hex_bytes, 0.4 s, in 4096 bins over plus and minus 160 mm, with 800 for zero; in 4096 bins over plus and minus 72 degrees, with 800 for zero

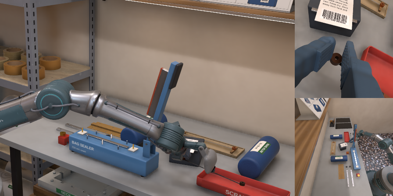R 174 757 1492, 31 61 73, 93 -5 -35, 15. Base. Camera 854, 1 34 94, 100 -4 0

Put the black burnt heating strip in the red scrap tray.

7EC82081F800800800FF88D03DA800
